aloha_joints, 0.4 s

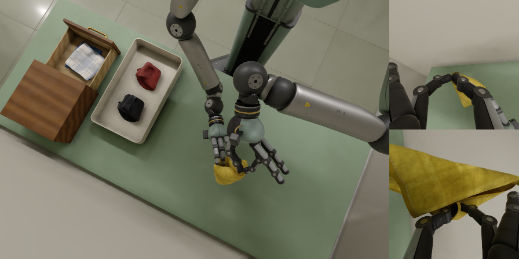R joints 30 8 -97 55 64 9 54, 588 89 990, 82 53 24, -20 -13 97, 0, tips 0 0 139, 23 99 132, 0 16 145, -23 49 147. L joints 63 29 -85 120 14 -116 141, 583 117 1197, 77 40 -50, 14 -87 -47, 0, tips 0 4 145, 23 -102 129, 0 -12 144, -23 -104 128. Torso joints 909. Base. Camera 622 -5 1783, -12 -6 -99, -46 89 0
[1.105, 0.508, -1.484, 2.093, 0.244, -2.019, 2.467, 0.00, 0.000, 0.004, 0.145, 0.023, -0.102, 0.129, 0.000, -0.012, 0.144, -0.023, -0.104, 0.128, 0.521, 0.133, -1.685, 0.959, 1.111, 0.158, 0.935, 0.00, 0.000, 0.000, 0.139, 0.023, 0.099, 0.132, 0.000, 0.016, 0.145, -0.023, 0.049, 0.147, 0.909, 0.000, 0.000, 0.000]

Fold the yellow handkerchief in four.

[1.107, 0.523, -1.491, 2.112, 0.233, -2.001, 2.457, 0.00, 0.000, -0.007, 0.140, 0.023, -0.102, 0.129, 0.000, 0.003, 0.138, -0.023, -0.104, 0.128, 0.533, 0.167, -1.700, 1.013, 1.099, 0.134, 0.912, 0.00, 0.000, 0.003, 0.137, 0.023, 0.099, 0.132, 0.000, 0.001, 0.139, -0.023, 0.049, 0.147, 0.909, 0.000, 0.000, 0.000]
